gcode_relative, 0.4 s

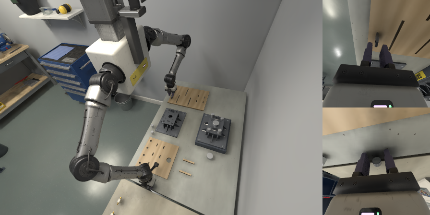R 272 -479 4, 1 -15 -99, 100 0 1, 38. L 157 267 61, 0 -1 -100, 100 -1 0, 22. Base. Camera 556 -600 1022, -34 55 -76, 91 38 -13

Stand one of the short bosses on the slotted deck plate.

T1 G91 G1 X0.0 Y0.0 Z0.0 A0.0 B0.0 C0.0 S0.4
